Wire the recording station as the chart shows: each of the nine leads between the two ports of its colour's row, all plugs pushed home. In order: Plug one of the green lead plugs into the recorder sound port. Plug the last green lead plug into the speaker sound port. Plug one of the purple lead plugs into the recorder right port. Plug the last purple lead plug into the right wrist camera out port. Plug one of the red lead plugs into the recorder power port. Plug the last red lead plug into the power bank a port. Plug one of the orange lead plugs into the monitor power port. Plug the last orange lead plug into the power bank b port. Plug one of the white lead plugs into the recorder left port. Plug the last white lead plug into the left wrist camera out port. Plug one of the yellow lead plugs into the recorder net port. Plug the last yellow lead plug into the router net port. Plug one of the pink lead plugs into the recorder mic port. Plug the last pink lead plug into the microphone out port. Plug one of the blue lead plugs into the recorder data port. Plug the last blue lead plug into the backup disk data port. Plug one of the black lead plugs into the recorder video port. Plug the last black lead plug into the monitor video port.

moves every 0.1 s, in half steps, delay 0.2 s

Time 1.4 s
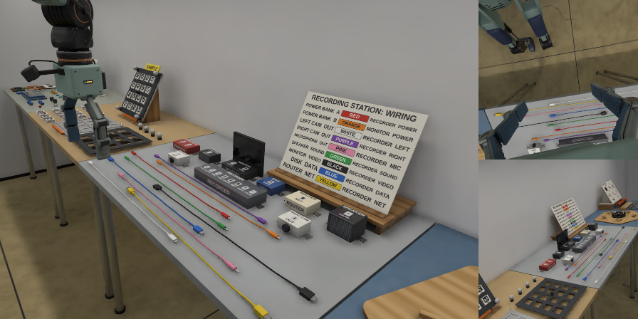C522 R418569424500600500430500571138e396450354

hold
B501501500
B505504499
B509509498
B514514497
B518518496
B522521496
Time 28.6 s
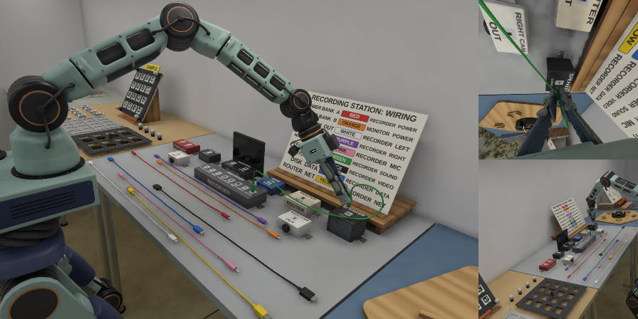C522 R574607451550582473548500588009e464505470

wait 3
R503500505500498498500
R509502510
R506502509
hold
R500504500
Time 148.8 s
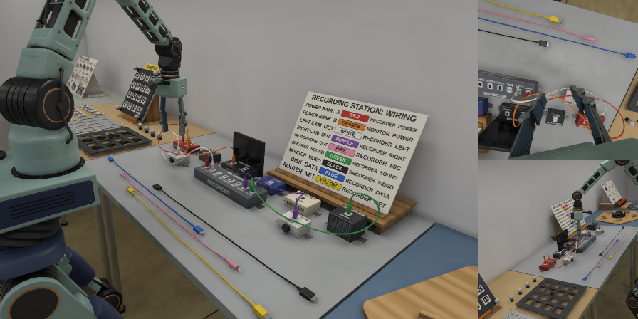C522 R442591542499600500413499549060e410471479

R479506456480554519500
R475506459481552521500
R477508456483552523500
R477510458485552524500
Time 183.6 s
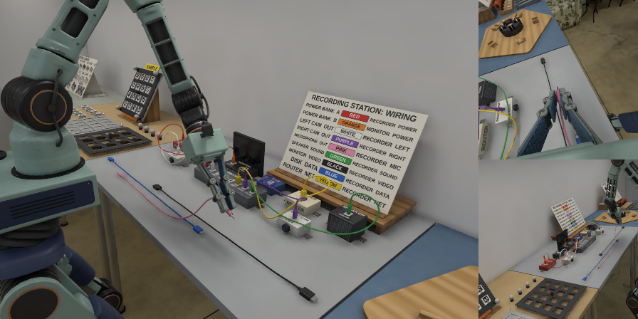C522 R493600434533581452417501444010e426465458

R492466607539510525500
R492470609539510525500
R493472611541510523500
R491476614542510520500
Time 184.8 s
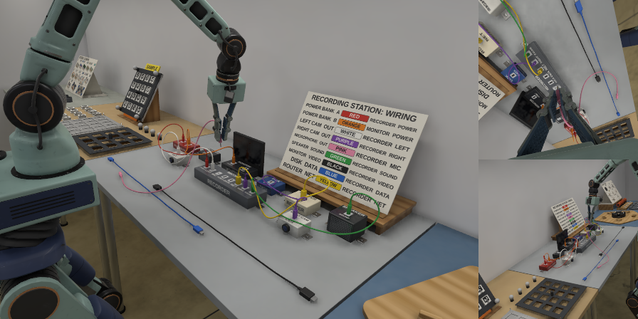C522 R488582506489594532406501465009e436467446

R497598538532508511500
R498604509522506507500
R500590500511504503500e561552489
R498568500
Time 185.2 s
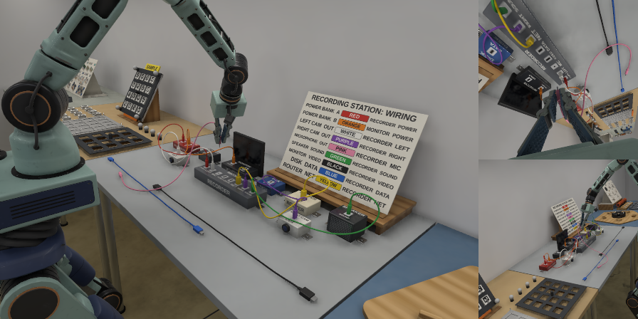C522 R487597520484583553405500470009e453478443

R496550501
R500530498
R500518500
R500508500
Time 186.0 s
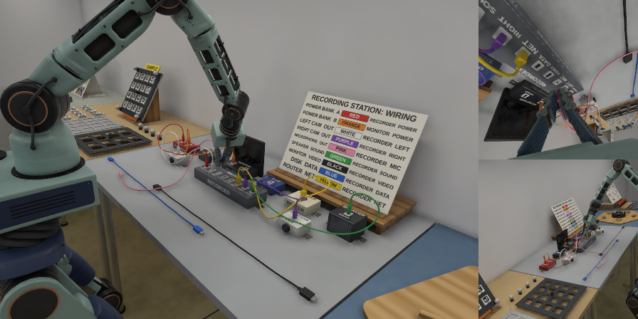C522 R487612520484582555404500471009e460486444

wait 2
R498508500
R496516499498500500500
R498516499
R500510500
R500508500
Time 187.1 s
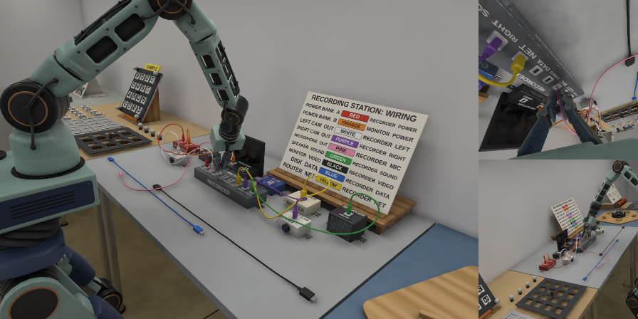C522 R487616520483582554404500471009e463488444

hold
hold
R500510500
R500516498
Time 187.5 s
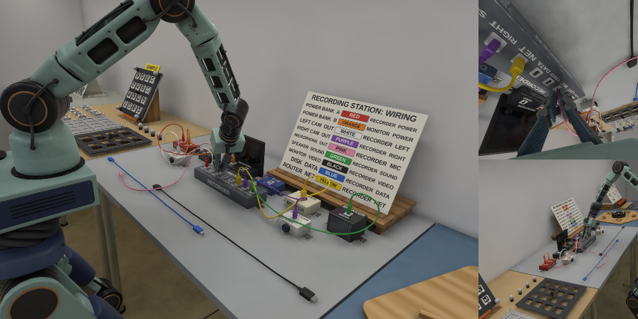C522 R487617520483582555404500471009e463489444

R500520498
R500524498
R500520500
hold
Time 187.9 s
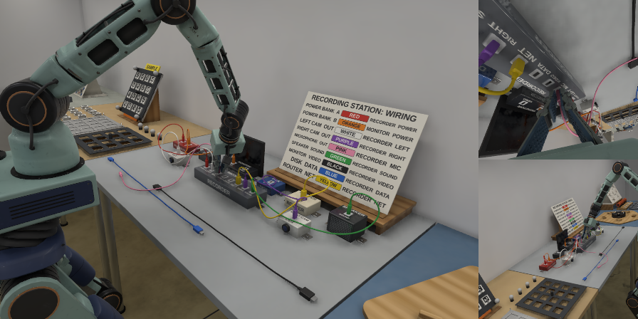C522 R487619520483582555404500471010e465491443

R500508498
R500500498
R500498498
hold
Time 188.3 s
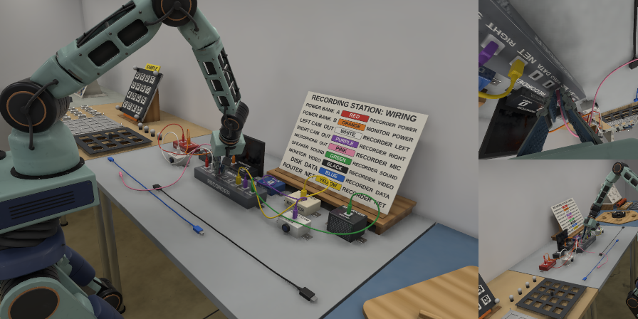C522 R487619520483582555404500471009e464490443

R500498498
hold
R500498498500500500514
R500498498500500500508
hold
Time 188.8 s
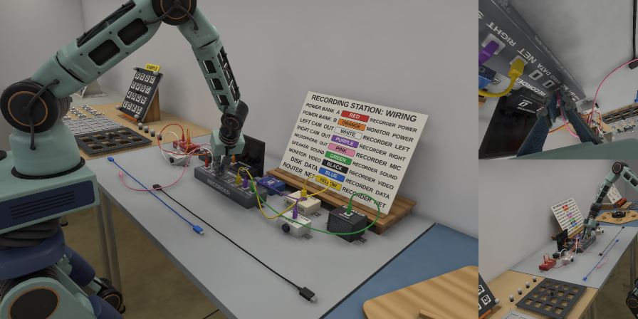C522 R487619520484582554404500471009e464490444

hold
hold
hold
R503482489
R507460478498502500500
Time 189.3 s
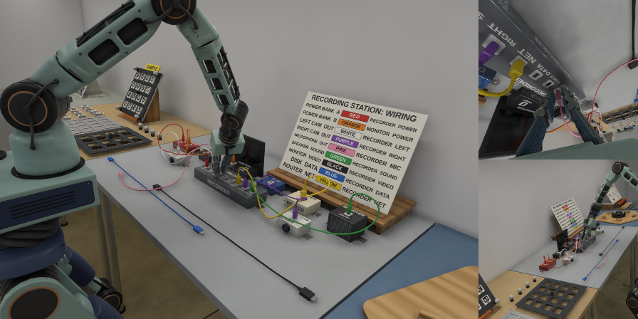C522 R487619520483582554404500471018e464490444

R507440471493512498500
R508430473487522497500
R505422478479534499500
R499424486473544499540
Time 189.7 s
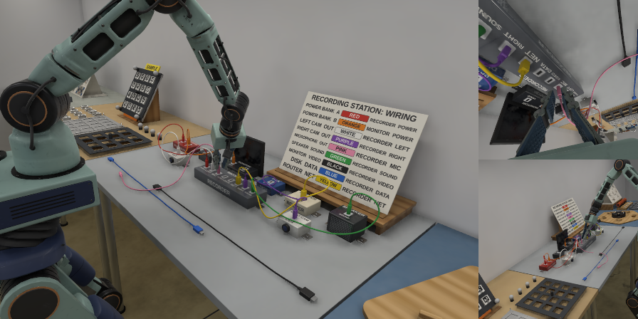C522 R488609515488584552403500478018e454479443

R477438498469550501540
R452454506468552504540
R438474509468552506536
R435488510471552507500
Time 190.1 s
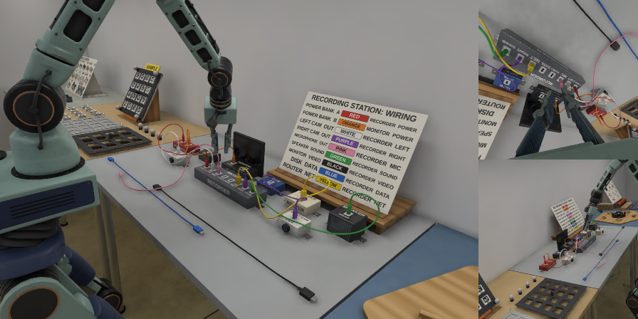C522 R485594512503593536401499512030e430465453

R436496510470552512500
R437500512470552514500
R437504512473554517500
R436506510476554518500
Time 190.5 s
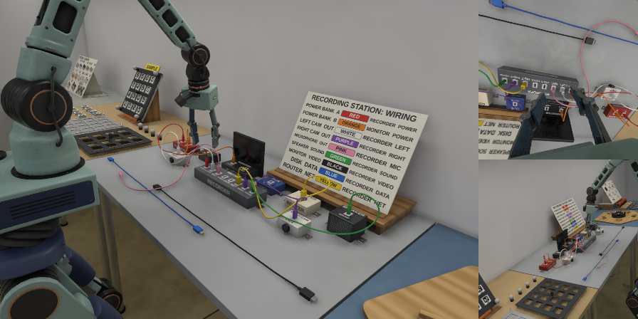C522 R471591514507599514413499549060e416464464

R438506509479552522500e487522549
R439506511481552523500
R439506513484550527500
R441508513486550528500
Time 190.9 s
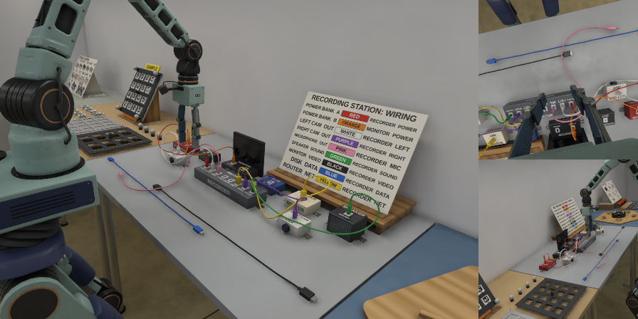C522 R458592516494600496440500580060e413468473

R441510511491552529500
R439510511493552529500
R439510513495552530500
R437512514500552531500
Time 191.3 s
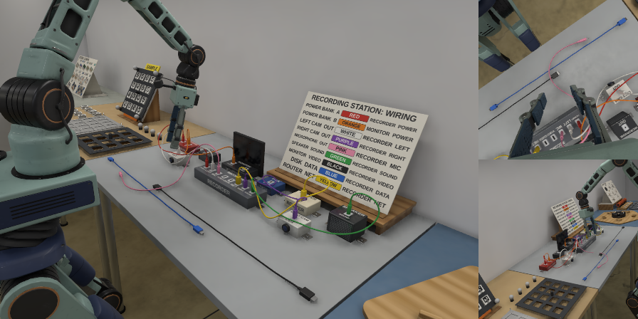C522 R444594518471595493476500597060e415472478

R437514514502552532500
R437514514506552532500
R438516516509552529500
R438520516511552528500
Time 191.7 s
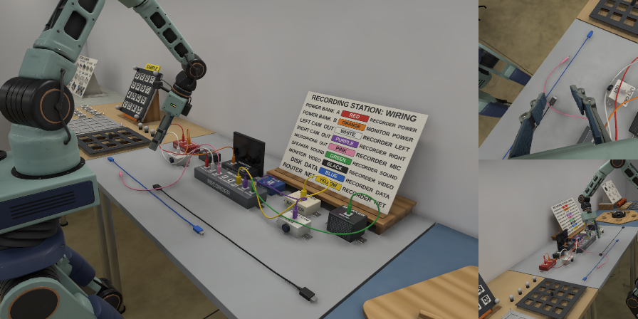C522 R430596521449586508515500599060e420473478

R436524516515552527500e519504495
R434530517517552525500
R434538517518550522500
R438546516519548520500
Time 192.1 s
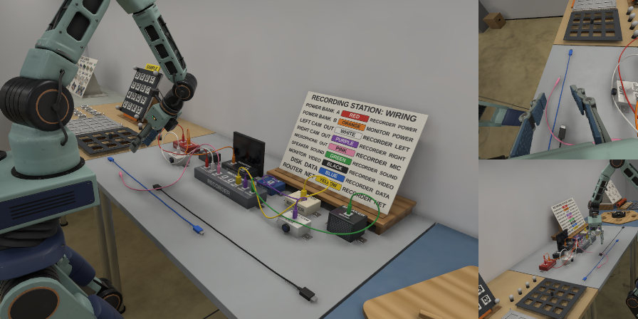C522 R416601524441572537553500585060e424474476

R447550511516538515500
R458548506510526508500
R470542503507512502500
R480534501
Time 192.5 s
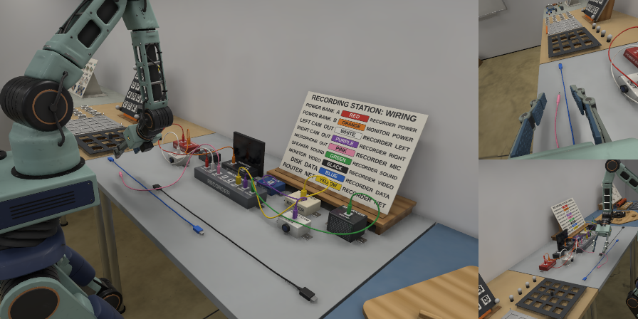C522 R403611527448559562577501564060e433484484

R487522499500500500500
R491512498
hold
R498502500
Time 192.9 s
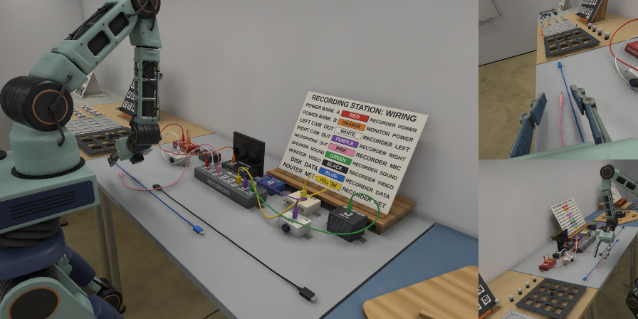C522 R399617527450557565579500561060e435490488

hold
hold
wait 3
R497510503500500500461
R494520508
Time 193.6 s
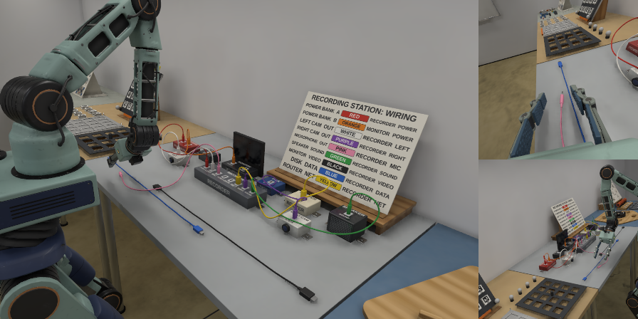C522 R399618527449557565579500562060e435490488

R491528513
R493532512e499532527
R494534510
R494534508
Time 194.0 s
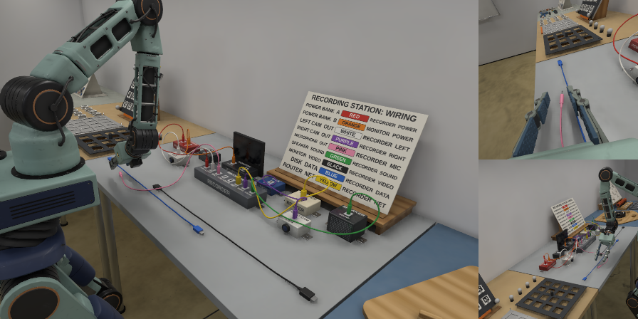C522 R397623529449557564579500562031e436496493

R495526503
R498518500
R500510502
R500506502
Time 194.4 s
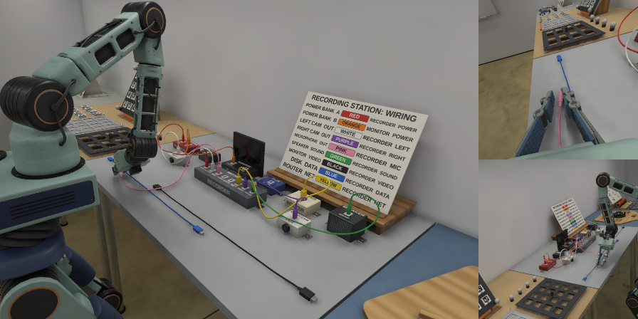C522 R396629531449557564579500562021e437503496

hold
hold
R500500500500500500479
hold
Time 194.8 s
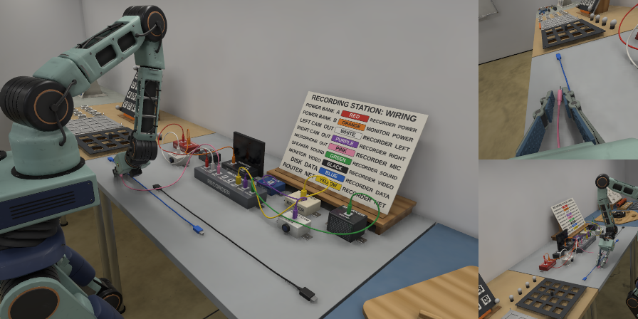C522 R396630531449557564579500562021e437503497

hold
hold
hold
hold
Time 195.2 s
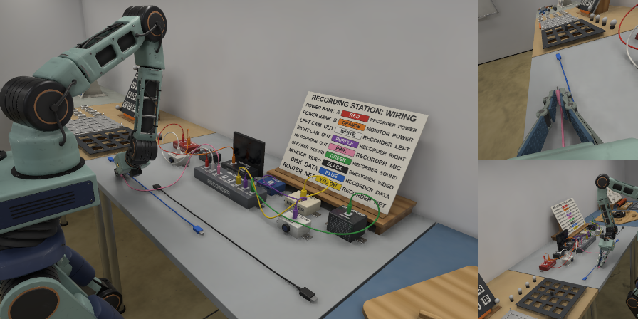C522 R396630531449557564579500562010e437503497

hold
hold
R500478500500498498500
R502454501498498499500
R510432508490494494500
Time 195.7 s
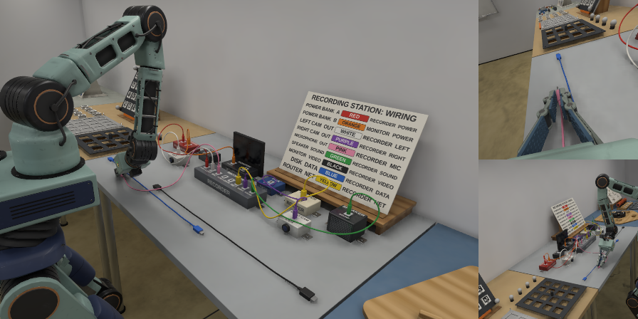C522 R396630531449557564579500562009e436501496

R520416516483488488500
R535408524477482481500
R549412531473480476500
R564422540470480470500
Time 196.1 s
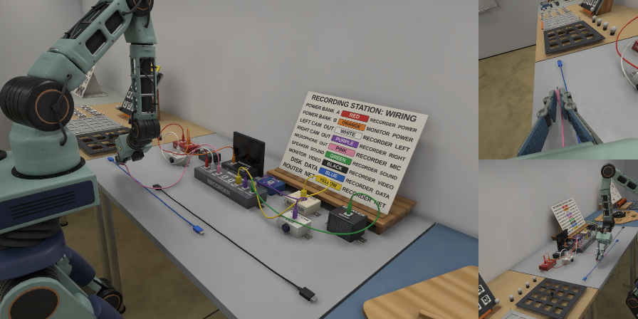C522 R399614533450566555574500567009e424478482

R573434544469478468500e432468482
R581444550468478465500
R581456550470478462500
R585462551471476460500
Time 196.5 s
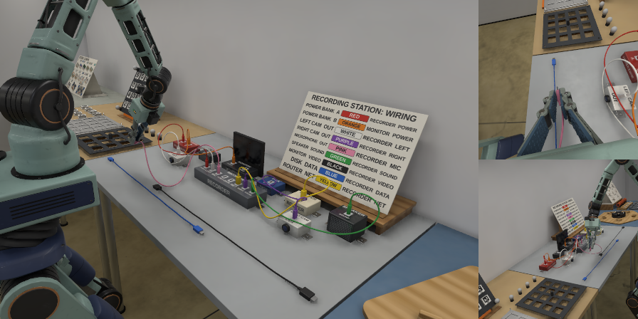C522 R414597542460586532563500578009e409469476

R584468549473476459500
R585472553475478457500
R585476553477476456500
R586480555481476455500
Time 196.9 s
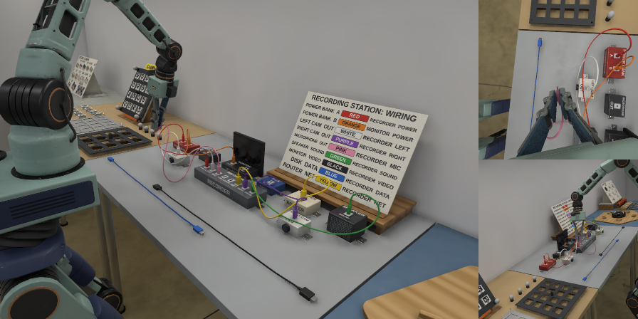C522 R432588554484598509548500588009e403475487

R588482556483476455500
R591484558484476454500
R591492560485478456500
R588514556487478458500
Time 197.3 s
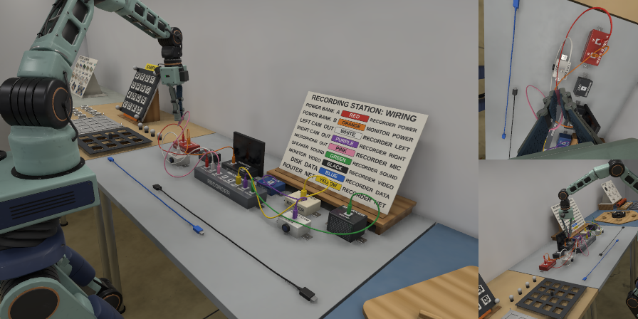C522 R451583567516599495532500595009e399488500

R581542552492478459500
R552578534495480462500
R520606514496482468500
R502602501497488480500
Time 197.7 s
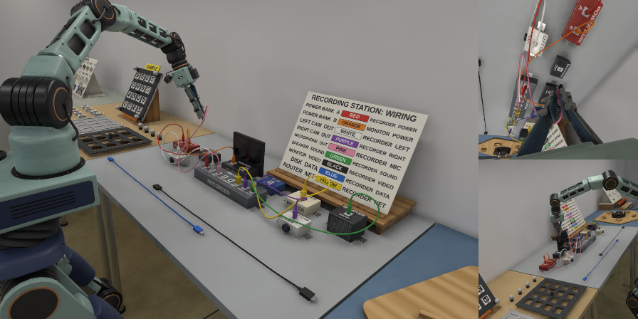C522 R469588579546588492517500599009e397505510

R500584498
R501564496
R500544498500500500500
R498526499
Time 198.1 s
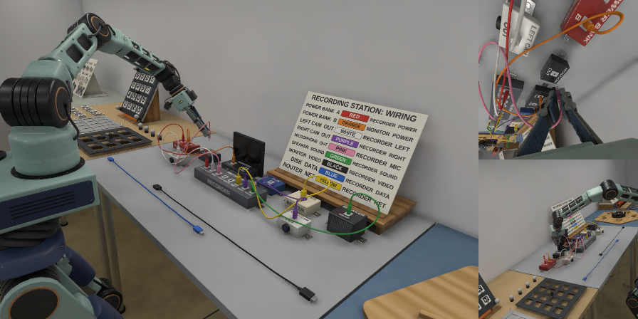C522 R470608580557582494510500599009e392515514

R498514500
R500508500
hold
hold
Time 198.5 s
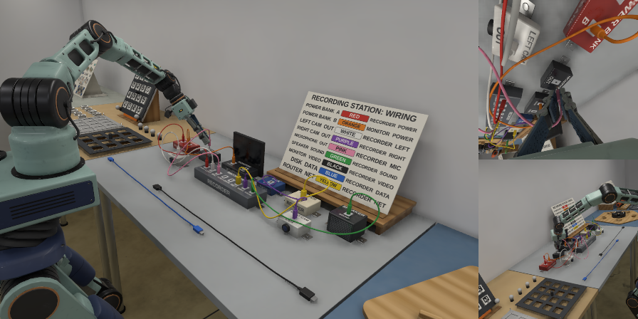C522 R470613580557582494510500599009e392517515

hold
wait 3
R501506498502500501500
R501512496
R501512498502500500500
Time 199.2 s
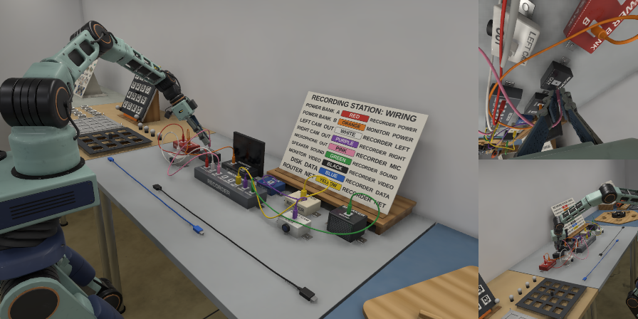C522 R470614579557582495510500599009e393517515

R498510500
R500510500
R500510500
R500510500
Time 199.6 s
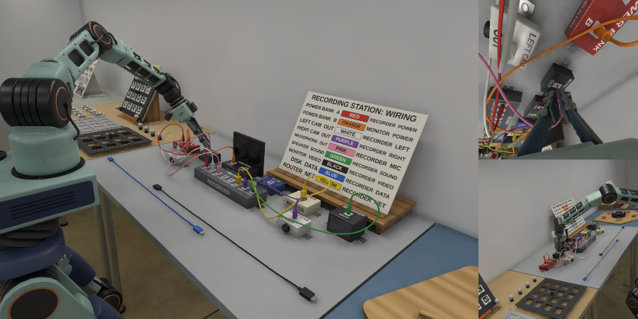C522 R470616579557582495510499599009e392518516

R500512500
hold
hold
hold
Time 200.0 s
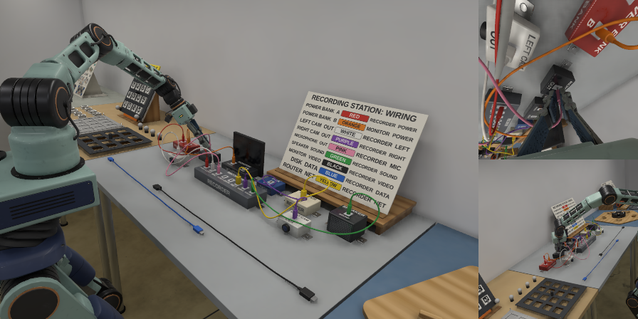C522 R470618579557582495510499599009e392519516

hold
R500510500
R500518500
R500522500
R500524500
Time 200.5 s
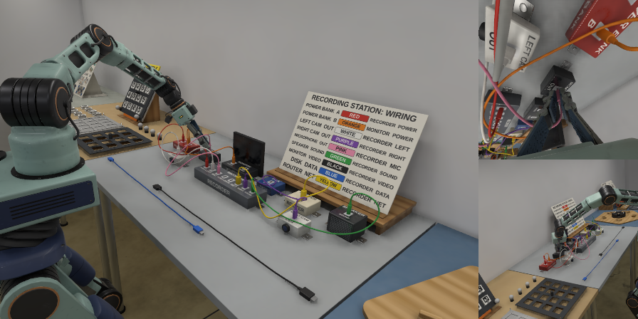C522 R470619579557582495510498599009e392520516

R500522500
R500514500
R500506500
R500498500
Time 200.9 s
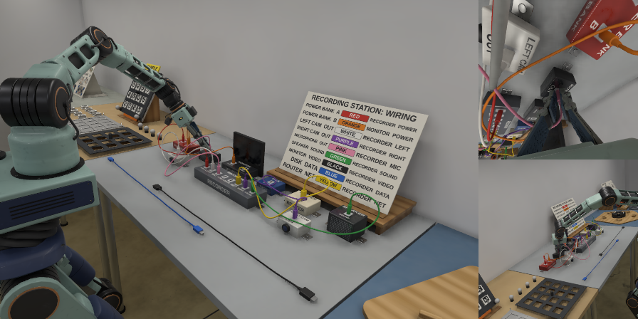C522 R470620579558581495510498599009e392521516

R500496500
hold
hold
hold
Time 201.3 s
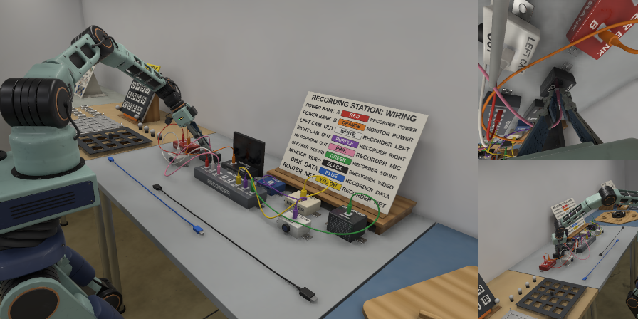C522 R470620579557582495510499599009e392520516

R500496500500500500514
R500496500500500500509
hold
hold
hold
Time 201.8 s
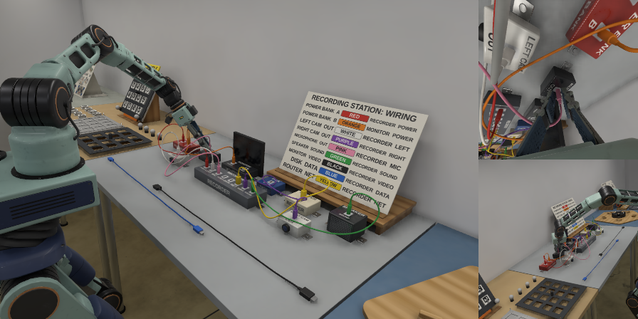C522 R470619579557582495510499599018e393520516

hold
R488484501
R478462501500500502500
R469436501502504508500e490454484
R465418501502508518540e505444480
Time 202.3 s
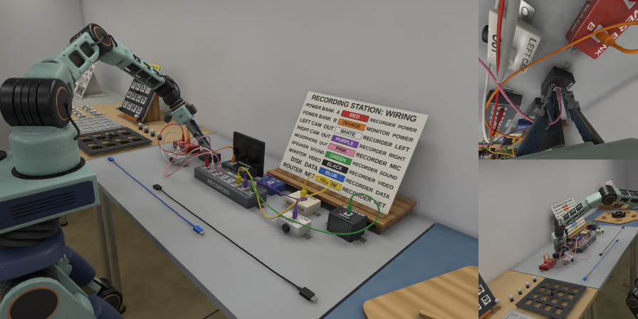C522 R468615580556582496510498599018e391517515

R463406501503514530540e532436473
R460408496506520540540
R437434489509522543500
R412464485511522545500
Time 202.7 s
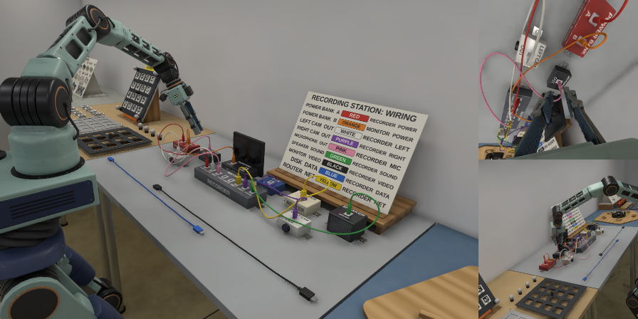C522 R460596579538592494520498598041e396503510

R399486482514524548500
R401498482516526548500
R405506483518526547500
R403510485520524548500
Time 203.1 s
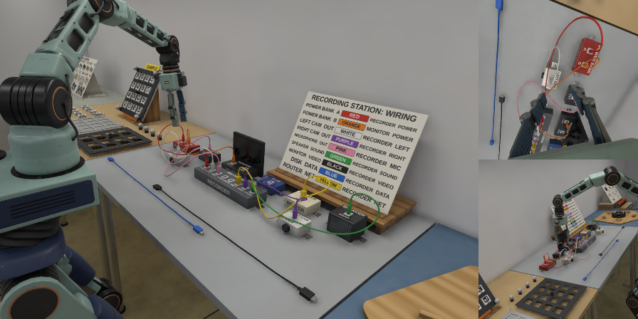C522 R439591575504600500538498592059e400490502

R405512485524524548500
R405514485526524545500
R402518485528524545500
R402522487531526542500
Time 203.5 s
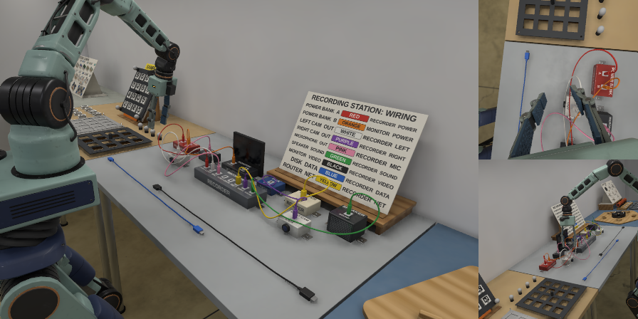C522 R418594571472594519554499584059e406480492

R404528487533526539500e548486467
R408534486532524537500e567506479
R417542488529520532500
R427544487525518527500
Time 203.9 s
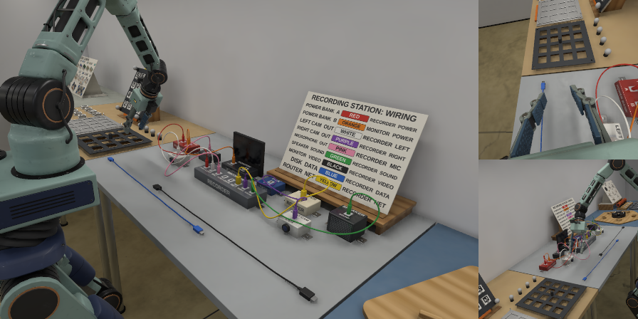C522 R397600568453576546569499572059e417477485

R435548489521516519500
R446554491518512514500
R461552493510508508500
R474542494505504503500
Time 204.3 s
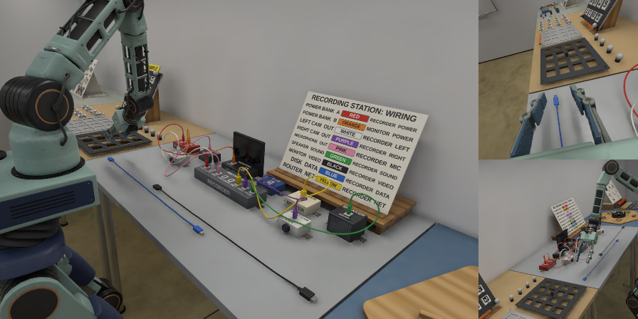C522 R382611565448559562577500564059e426487491

R484528496
R491518498
R496510499
hold
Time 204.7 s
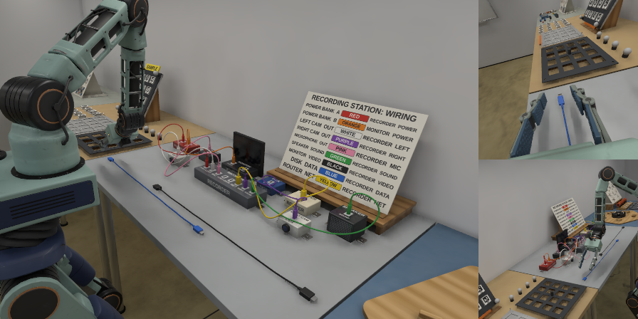C522 R378618564449557564578500563059e426494497

hold
hold
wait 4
R495510505500500500464
R492522508
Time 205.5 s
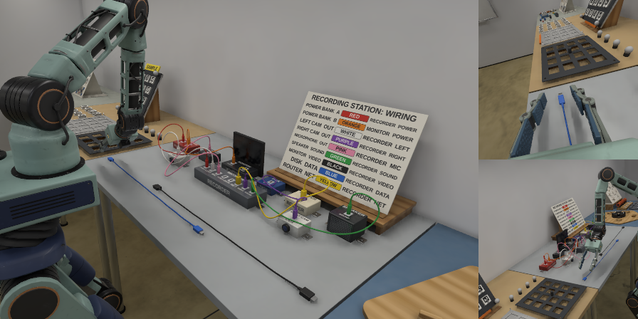C522 R378618564449557564578500563059e426494497

R490532511
R490534511
R492536508
R493534506
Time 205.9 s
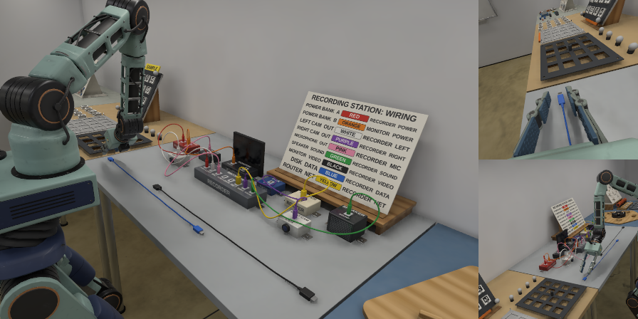C522 R376624566448557564578500563026e425500501

R497526505
R499518502
R499512502
hold
